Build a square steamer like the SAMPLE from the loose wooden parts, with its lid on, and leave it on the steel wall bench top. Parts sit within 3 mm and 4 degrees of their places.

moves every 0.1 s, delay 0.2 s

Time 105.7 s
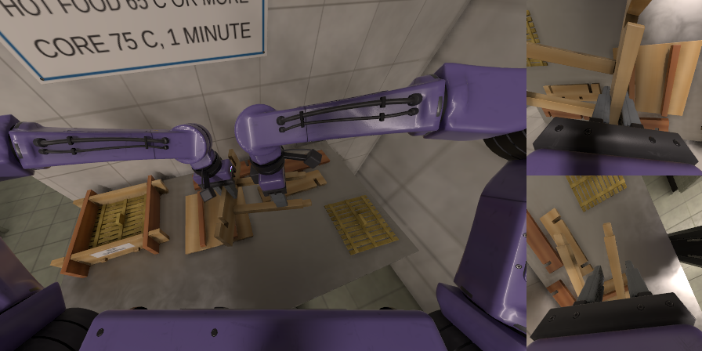C551 R511598311526597500500500400040e576523285 L474614322526597500403526500018e393536282 E500552

R502500499 B506500523
hold
L503498499
hold
hold
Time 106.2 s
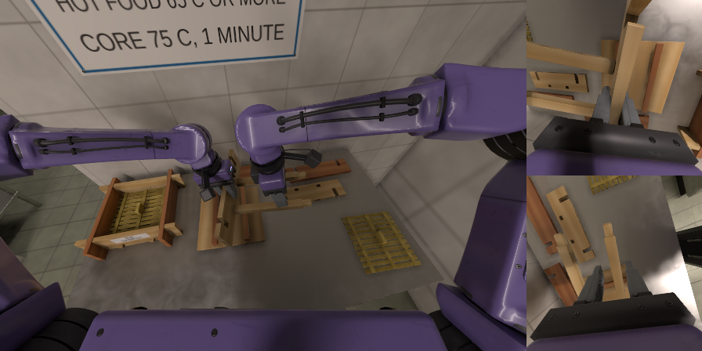C551 R511598311526597500500500400040e574523288 L474614322526597500403526500018e392536280 E500552

hold
L488500500
L476499500
L459499499
L446499499e463521468
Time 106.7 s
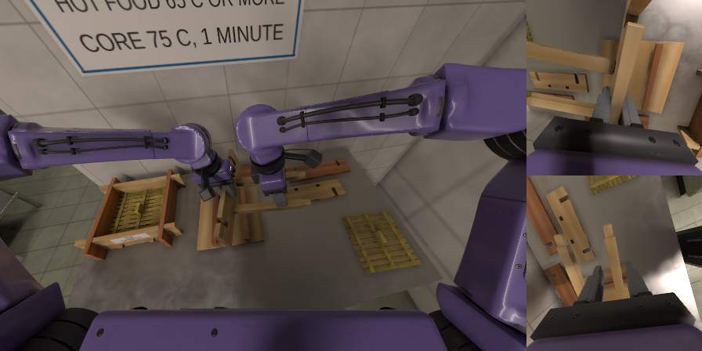C551 R511598311526597500500500400040e574523288 L473614322526597500403526500018e392536280 E500552

L438500499e460528462
L436500499e463531461
L445500499e470528465
R502501501500500500505 L457500499e479523473
R507508506500499501500 L474500499
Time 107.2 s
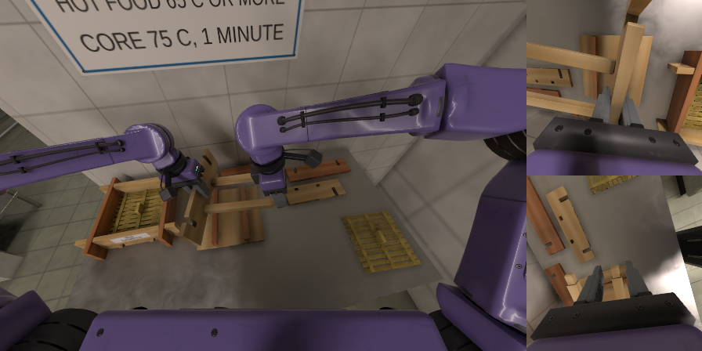C551 R511598311526597500500500400040e575523288 L451614322526596500404526500018e378544267 E500552

R513516513500498503508
R521527523500496504500
R528536531499495506509
R532542536499495507500e535538514
R533544537499495507508e536541512
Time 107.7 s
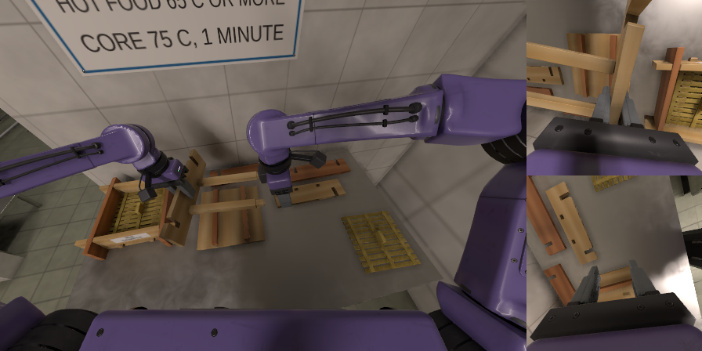C551 R515604316523597500502499400062e578526290 L442614322526597500403526500018e372550260 E500552

R533545537500494507500e535542509
R534545538500494507509e532541506
R534545538500494507500e530541503
R534545538500494507509
R534545538500494507500
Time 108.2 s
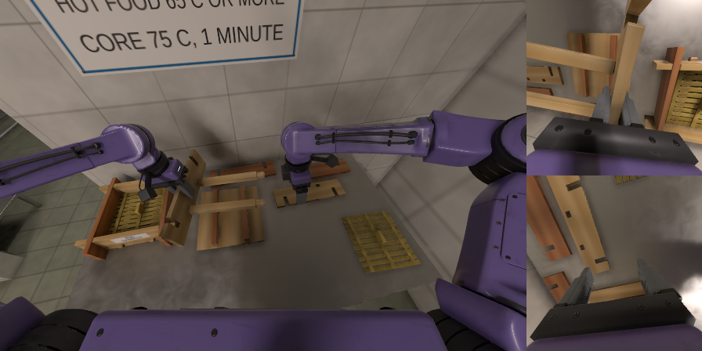C551 R528622331513599500511498401079e592542295 L442614322526597500403526500018e372550260 E500552

R534545538501494507506
R534545538501495507500
R532544535501495507500e511534500
R524541526e507532501
R514535516e502523502
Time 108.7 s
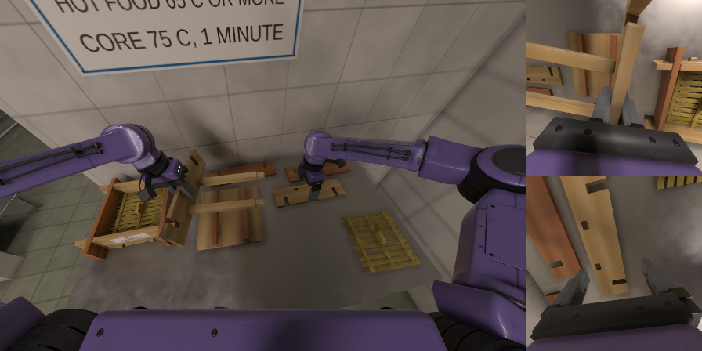C551 R541638345504600500518499402094e600557295 L442614322526597500403526500018e372550260 E500552

R506523507501499501500e500515502
Re499505501
hold
hold
hold
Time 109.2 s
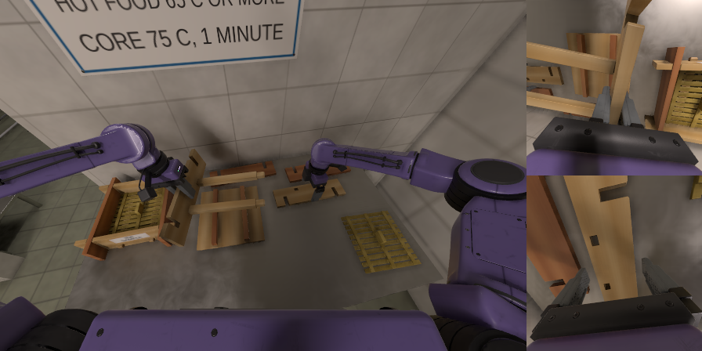C551 R547651352500600500521500402094e602566296 L442614322526597500403526500018e372550260 E500552

R500500500
R500504500
R500510500
R501517500
R501520501
R502517501
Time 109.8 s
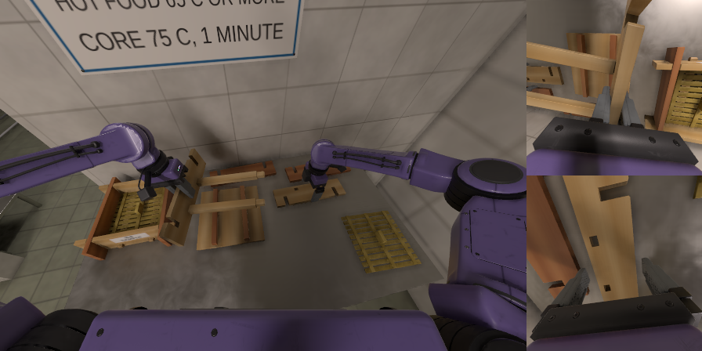C551 R547653352500600500521500402094e601566296 L442613322526597500403526500018e372550260 E500552

hold
hold
R500501499
R500500499500500500460
R500500499500500500460
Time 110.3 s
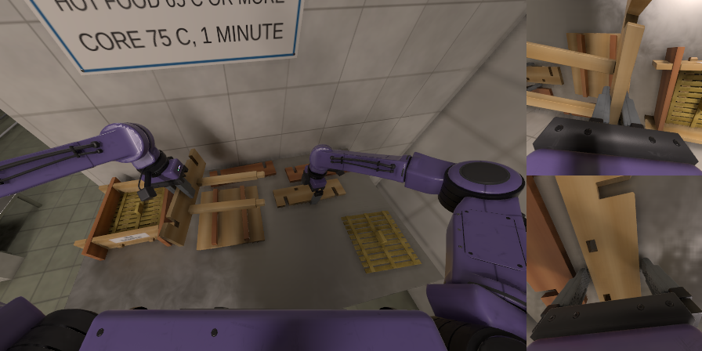C551 R548658353500600500521500402094e600568297 L442613322526597500403526500018e372550260 E500552

R500500500500500500460
R500500500500500500490
R500495500500500500490
R500487500500500500490e503497498
R500475500e505491496
R500464500e507486494
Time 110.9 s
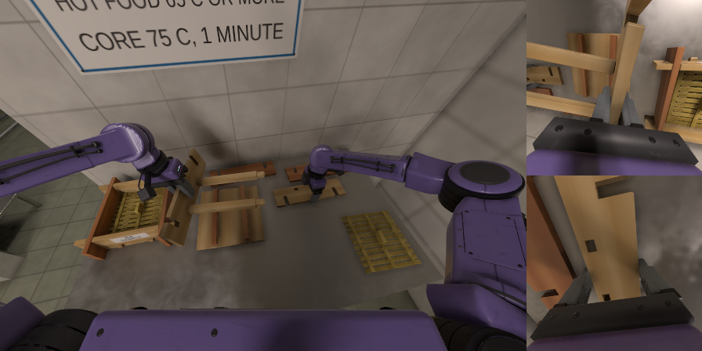C551 R548658352500600500521500402079e600568297 L442613322526597500403526500018e372550260 E500552

R500460500
R500464499
R500474499499500500500
hold
hold
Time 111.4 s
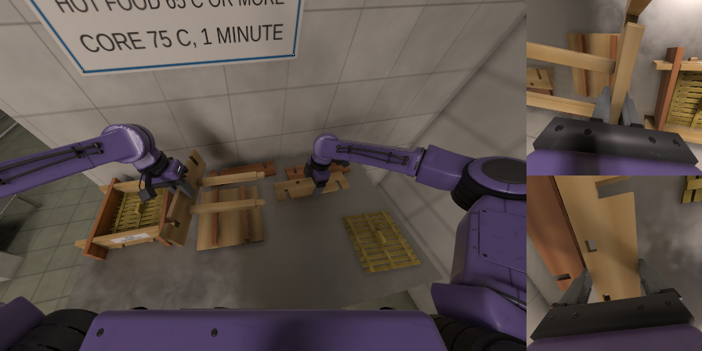C551 R548645352500600500521500402079e603564295 L442614322526597500403526500018e372550260 E500552

hold
R500499500
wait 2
R499496497498504501500
R498492494495508501500
R496486490492513502500
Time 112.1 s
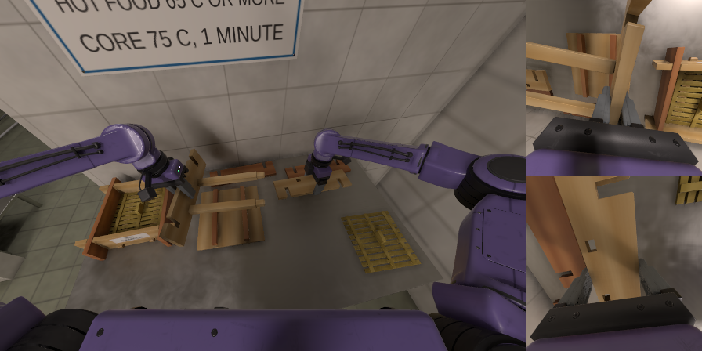C551 R548642352500600500521500402079e603562294 L442614322526597500403526500018e372550260 E500552

R495481488489516502500
R493478486488519503500
R493478485487520503500
R493477485487520503500e499493499
R493477485486520503500
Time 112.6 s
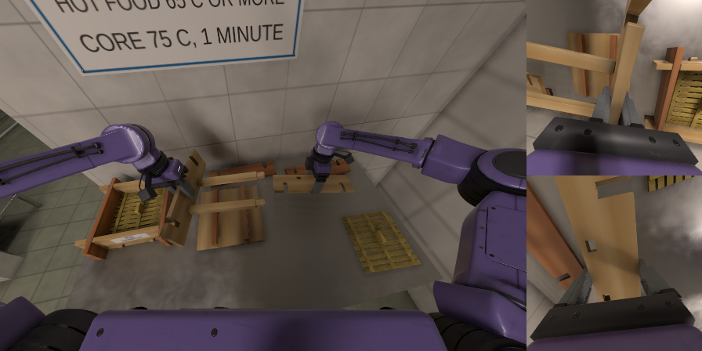C551 R546636348495599487501488401079e602559295 L442614322526597500403526500018e372550260 E500552

R492477485486520503500
R492477485486520503500
R491477485487520503500
R492477486487520503500
R492477486487520504500
